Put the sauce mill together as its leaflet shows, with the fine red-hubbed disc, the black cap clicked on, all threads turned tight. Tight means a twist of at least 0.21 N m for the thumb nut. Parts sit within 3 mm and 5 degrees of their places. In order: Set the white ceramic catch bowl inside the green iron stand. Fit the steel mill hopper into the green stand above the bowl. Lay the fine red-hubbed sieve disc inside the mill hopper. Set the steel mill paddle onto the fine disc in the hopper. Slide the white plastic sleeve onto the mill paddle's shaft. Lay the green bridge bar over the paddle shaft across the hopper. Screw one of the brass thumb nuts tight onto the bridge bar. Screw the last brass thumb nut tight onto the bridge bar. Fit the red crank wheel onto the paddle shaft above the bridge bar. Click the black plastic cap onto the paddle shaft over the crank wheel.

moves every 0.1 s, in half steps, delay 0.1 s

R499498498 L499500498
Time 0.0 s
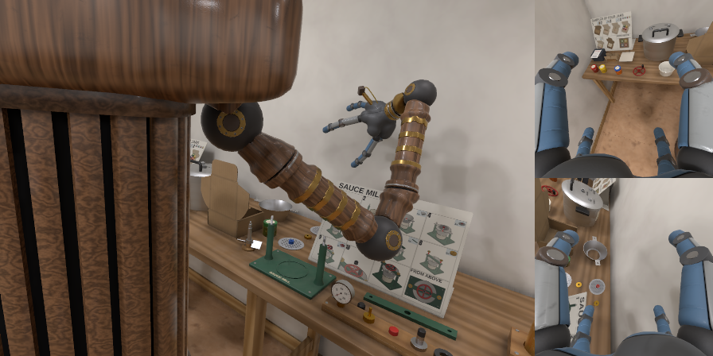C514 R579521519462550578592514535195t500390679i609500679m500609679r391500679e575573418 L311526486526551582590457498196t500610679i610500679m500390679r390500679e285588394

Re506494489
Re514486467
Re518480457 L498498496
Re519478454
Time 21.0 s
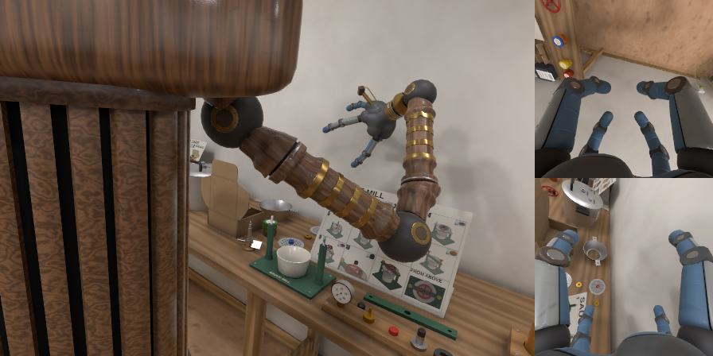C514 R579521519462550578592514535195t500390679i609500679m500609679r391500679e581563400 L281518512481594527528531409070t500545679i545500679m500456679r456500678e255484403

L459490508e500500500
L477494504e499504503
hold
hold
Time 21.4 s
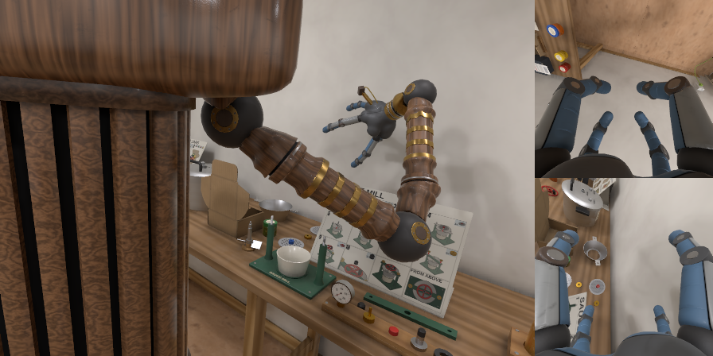C514 R579521519462550578592514535195t500390679i609500679m500609679r391500679e581563400 L273517514480594527528532410070t500545679i545500679m500456679r456500678e255484402

hold
L501498497
hold
L503498497
hold
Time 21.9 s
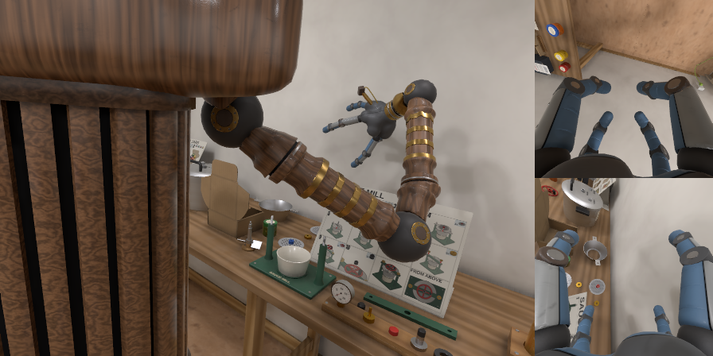C514 R579521519462550578592514535195t500390679i609500679m500609679r391500679e581563400 L274517514480594527528532410070t500545679i545500679m500456679r456500678e255484402

hold
hold
B500500499
B502503494
B504507485
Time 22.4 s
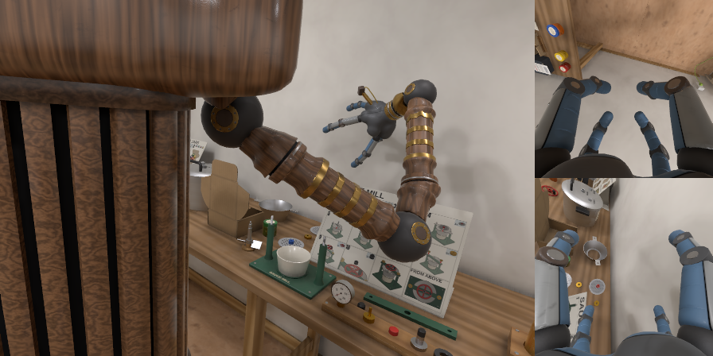C514 R579521519463550578593514535195t500390679i609500679m500609679r391500679e581563400 L274516514480594527528532410070t500545679i545500679m500456679r456500678e255484402

B507512475
B509516467
B512520459
B514523450
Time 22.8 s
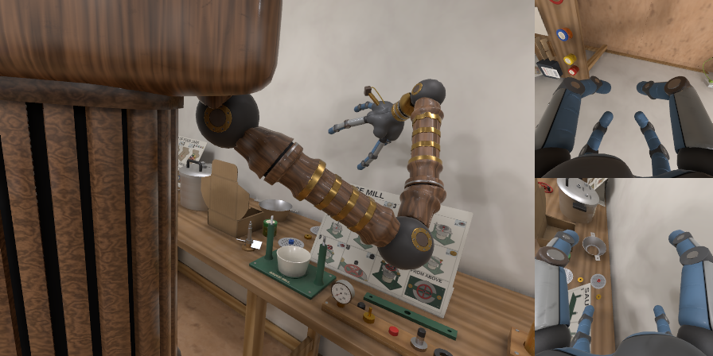C514 R584521510468550580595515528195t500390679i609500679m500609679r391500679e577563391 L279516527482594529522532408070t500545679i545500679m500456679r456500678e252484417

B516526443
B518529437
B520531432
L497500499 B522533427
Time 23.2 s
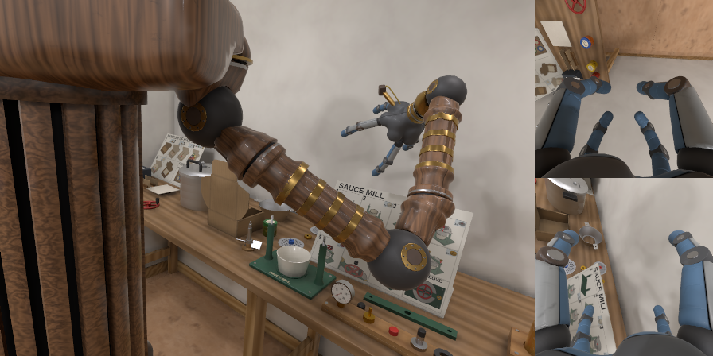C514 R592521487482550585598515512195t500390679i609500679m500609679r391500679e565563371 L295516556487594531505532406070t500545679i545500679m500456679r456500678e249484452

B523534424
B523535422
B523535421
B523536420
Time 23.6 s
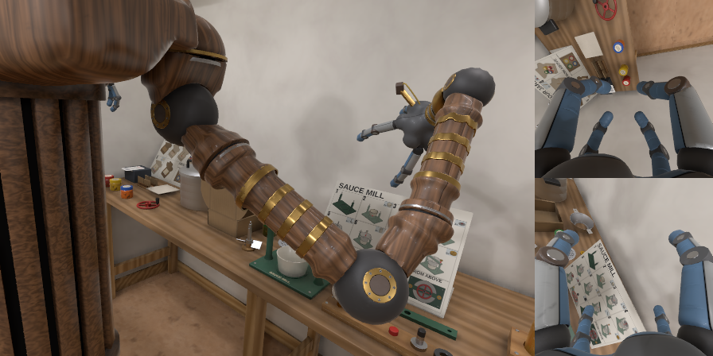C514 R596521455502550586598514489195t500390679i609500679m500609679r391500679e544563348 L324517591495594533483532407070t500545679i545500679m500456679r456500678e255484500

B523535421
B522534424
B521533428
B520531433
